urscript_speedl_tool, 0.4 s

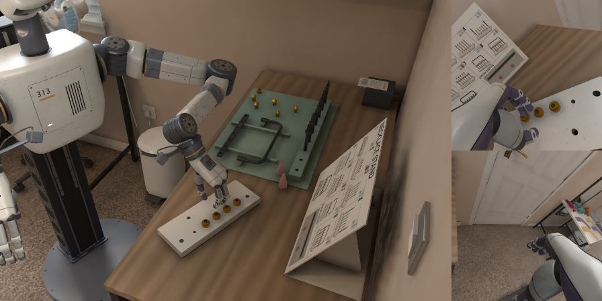R -437 656 547, 0 100 0, 39 0 -92, 96, tips 15 -12 123, 21 106 124, 4 106 125, -13 107 122, -28 104 102. L -47 819 806, 0 100 -1, -83 1 56, 28, tips 15 -25 125, 24 -68 125, 6 -68 125, -10 -40 65, -21 -39 59. Base. Camera 897, 0 62 78, 100 1 0

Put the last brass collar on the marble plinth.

speedl(in_tool([0.000, 0.000, 0.000, 0.00, 0.00, 0.00]), a=5) # right
rq_move(0) # right
set_thumb([0.000, 0.000, 0.000]) # right
set_index([0.000, 0.000, 0.000]) # right
set_middle([0.000, 0.000, 0.000]) # right
set_ring([0.000, 0.000, 0.000]) # right
set_little([0.000, 0.000, 0.000]) # right
speedl(in_tool([-0.220, 0.080, 0.000, -0.01, 0.01, 0.12]), a=5) # left
rq_move(178) # left
set_thumb([0.000, 0.000, 0.000]) # left
set_index([0.000, 0.000, 0.000]) # left
set_middle([0.000, 0.000, 0.000]) # left
set_ring([0.000, 0.000, 0.002]) # left
set_little([-0.001, 0.001, 0.002]) # left
set_base([0.000, 0.000, 0.000])
